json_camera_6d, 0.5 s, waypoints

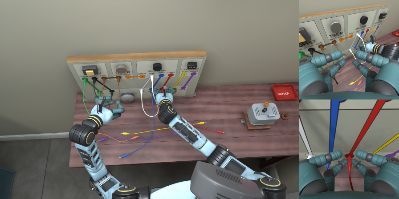R 68 -55 1218, -6 -56 82, 100 -6 3, 25, tips 19 -21 109, 19 21 110, -19 12 132, -19 -11 132. L -145 9 959, 41 -52 75, 89 40 -21, 25, tips 19 20 109, 19 -21 109, -19 -17 131, -19 17 131. Base. Camera 1996, 0 -46 -89
{"right": {"position": [0.068, -0.055, 1.218], "rotation": [-0.030, -0.824, -0.566, 0.998, -0.058, 0.031], "gripper": 0.025, "thumb": [0.019, -0.021, 0.109], "index": [0.019, 0.021, 0.110], "middle": [-0.019, 0.012, 0.132], "ring": [-0.019, -0.011, 0.132]}, "left": {"position": [-0.145, 0.009, 0.959], "rotation": [0.190, -0.753, -0.630, 0.894, 0.398, -0.206], "gripper": 0.025, "thumb": [0.019, 0.020, 0.109], "index": [0.019, -0.021, 0.109], "middle": [-0.019, -0.017, 0.131], "ring": [-0.019, 0.017, 0.131]}, "base": [0.000, 0.000, 0.000]}

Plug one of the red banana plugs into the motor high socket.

{"right": {"position": [0.068, -0.058, 1.220], "rotation": [-0.030, -0.821, -0.570, 0.998, -0.057, 0.030], "gripper": 0.025, "thumb": [0.019, -0.021, 0.109], "index": [0.019, 0.020, 0.110], "middle": [-0.019, 0.017, 0.131], "ring": [-0.019, -0.017, 0.131]}, "left": {"position": [-0.145, 0.008, 0.960], "rotation": [0.191, -0.754, -0.629, 0.894, 0.398, -0.206], "gripper": 0.025, "thumb": [0.019, 0.020, 0.109], "index": [0.019, -0.021, 0.109], "middle": [-0.019, -0.018, 0.131], "ring": [-0.019, 0.017, 0.130]}, "base": [0.000, 0.000, 0.000]}
